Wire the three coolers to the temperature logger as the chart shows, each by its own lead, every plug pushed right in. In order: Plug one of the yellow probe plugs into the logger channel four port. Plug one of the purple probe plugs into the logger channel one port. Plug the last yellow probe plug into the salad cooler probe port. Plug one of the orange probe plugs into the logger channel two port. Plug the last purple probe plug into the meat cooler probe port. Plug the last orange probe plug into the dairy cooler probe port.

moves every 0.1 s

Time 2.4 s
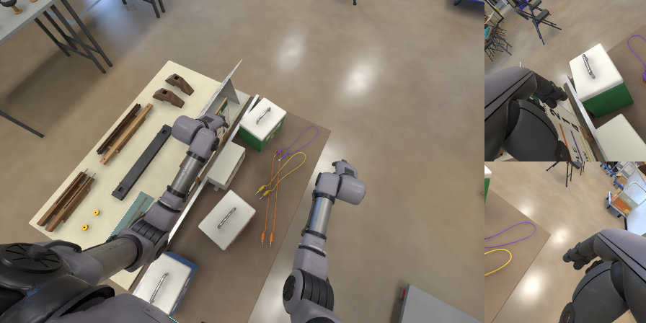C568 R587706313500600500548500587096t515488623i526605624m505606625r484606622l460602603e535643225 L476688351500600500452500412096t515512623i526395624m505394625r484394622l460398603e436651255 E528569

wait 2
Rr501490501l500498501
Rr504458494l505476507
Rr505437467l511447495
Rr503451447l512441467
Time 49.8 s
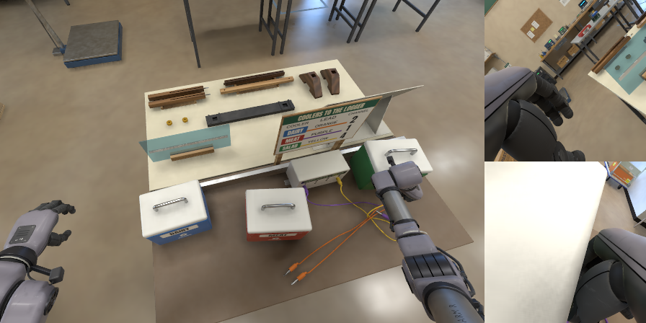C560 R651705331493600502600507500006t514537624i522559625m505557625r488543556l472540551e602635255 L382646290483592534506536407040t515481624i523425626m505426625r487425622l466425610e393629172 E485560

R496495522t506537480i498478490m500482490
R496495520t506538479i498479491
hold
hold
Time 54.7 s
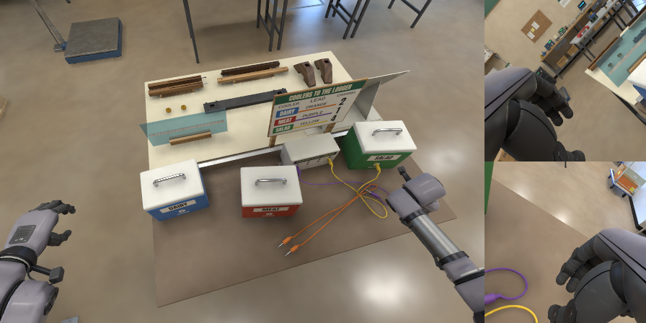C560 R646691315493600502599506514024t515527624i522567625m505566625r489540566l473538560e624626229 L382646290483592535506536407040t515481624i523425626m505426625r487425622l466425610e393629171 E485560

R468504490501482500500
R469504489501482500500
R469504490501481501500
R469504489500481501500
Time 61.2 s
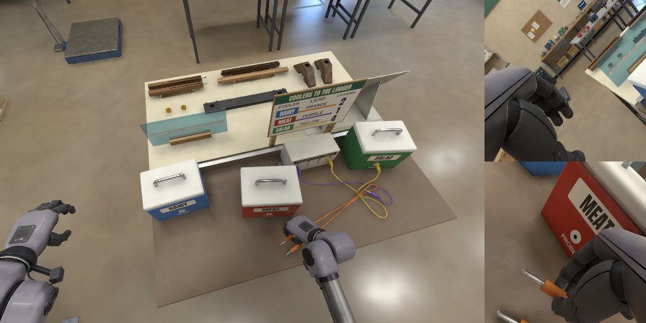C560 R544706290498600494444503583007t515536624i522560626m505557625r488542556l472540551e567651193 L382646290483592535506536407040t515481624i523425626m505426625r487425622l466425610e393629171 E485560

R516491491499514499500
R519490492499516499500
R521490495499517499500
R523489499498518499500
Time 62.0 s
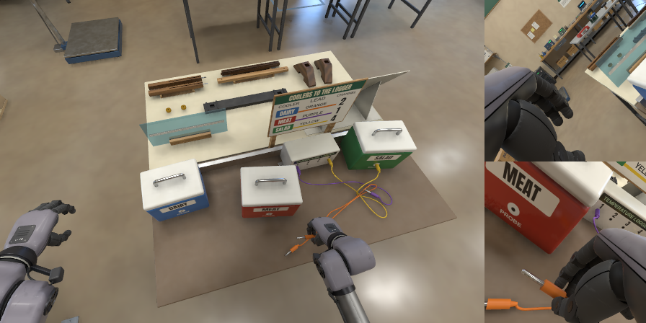C560 R562697289496600492494508600007t515536624i522560626m505557625r488542556l472540551e577648189 L382646290483592535506536407040t515481624i523425626m505426625r487425622l466425610e393629172 E485560

R517497519498518499500
R515499521498518500500
R513500522499518500500
R512501523499517499500
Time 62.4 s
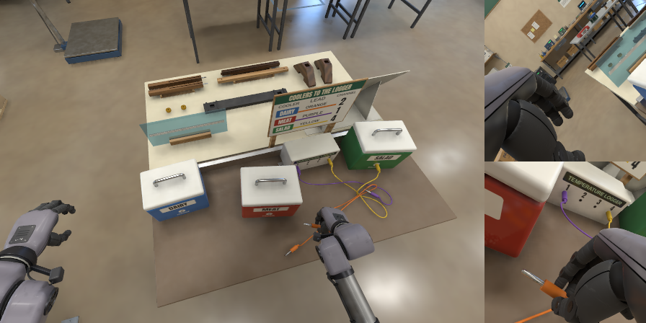C560 R569697298493599491521511597007t515536624i522560626m505557625r488542556l472540551e579650198 L382646290483592535506536407040t515481624i523425626m505426625r487425622l466425610e393629171 E485560

R510502523498517499500
R509502523498518500500
R508502523499518500500
R508503524499518500500
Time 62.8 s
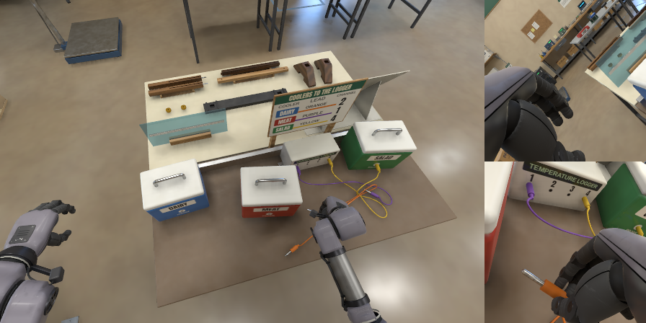C560 R573698308490599490547513587007t515536624i522560626m505557625r488542556l472540551e577653210 L382646290483592535506536407040t515481624i523425626m505426625r487425622l466425610e393629171 E485560

R506504524499517500500
R506505525498517500500
R505505524498517500500
R504505525499518501500
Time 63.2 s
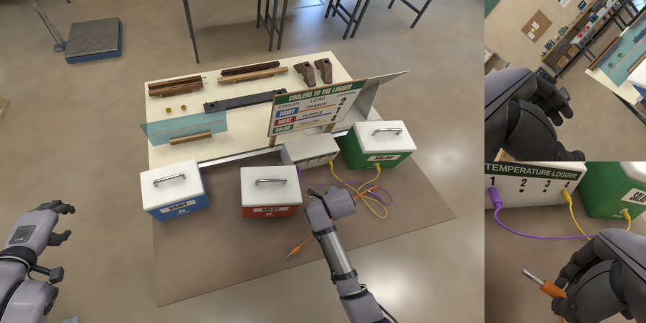C560 R575700318487599490565516574007t515536624i522560626m505557625r488542556l472540551e573654224 L382646290483592535506536407040t515481624i523425626m505426625r487425622l466425610e393629172 E485560

R503505525499518501500
R503505524499518500500
R502506524499518501500
R501506524499517501500
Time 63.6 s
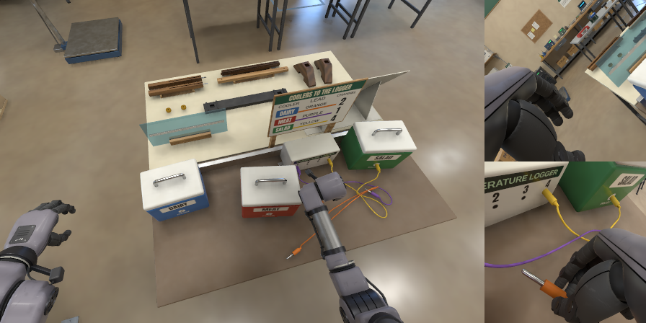C560 R577702330482598493584519550007t515536624i522560626m505557625r488542556l472540551e568653238 L382646290483592535506536407040t515481624i523425626m505426625r487425622l466425610e393629171 E485560

R502506524499517501500
R501507523499517501500
R501505519500514500500
R500503513500510500500
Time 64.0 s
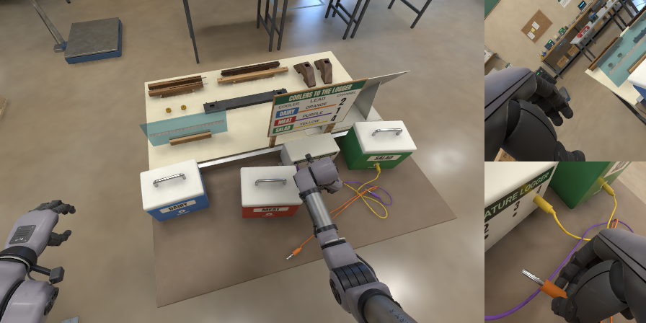C560 R577705340480598497594520528007t515536624i522560626m505557625r488542556l472540551e564649252 L382646290483592535506536407040t515481624i523425626m505426625r487425622l466425610e393629171 E485560

R500502507500506500500
hold
hold
hold
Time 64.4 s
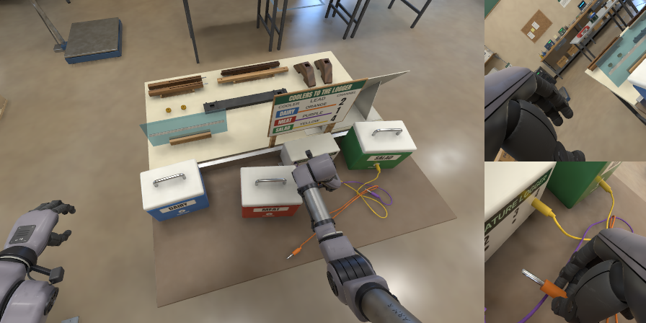C560 R577706342479598498595521523007t515536624i522560626m505557625r488542556l472540551e563647254 L382646290483592535506536407040t515481624i523425626m505426625r487425622l466425610e393629171 E485560

hold
hold
hold
hold
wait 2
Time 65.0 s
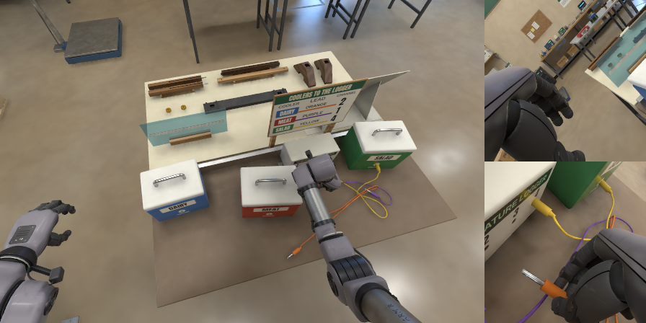C560 R577706341479598498595520523007t515536624i522560626m505557625r488542556l472540551e563647254 L382646290483592535506536407040t515481624i523425626m505426625r487425622l466425610e393629171 E485560

hold
hold
hold
hold
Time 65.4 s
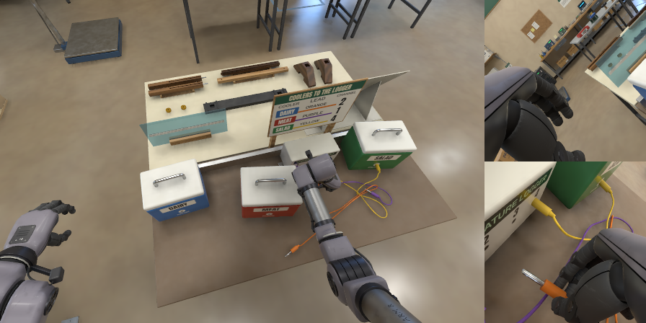C560 R577706341479598498595520523007t515536624i522560626m505557625r488542556l472540551e563647254 L382646290483592535506536407040t515481624i523425626m505426625r487425622l466425610e393629171 E485560

R498500509
R495500519500499500500
R494499524
R494500523500499500500
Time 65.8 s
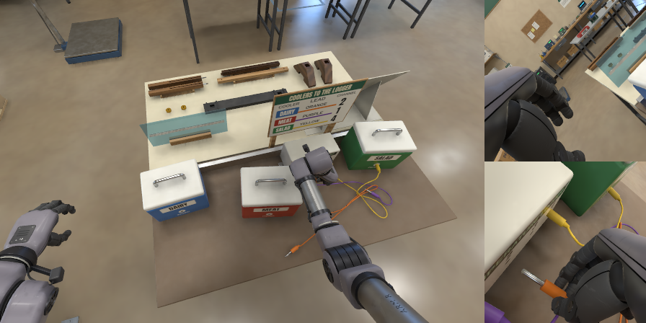C560 R576706349479598497595521524007t515536624i522560626m505557625r488542556l472540551e561644261 L382646290483592535506536407040t515481624i523425626m505426625r487425622l466425610e393629171 E485560

R495500519
R495500515
R497500509
hold
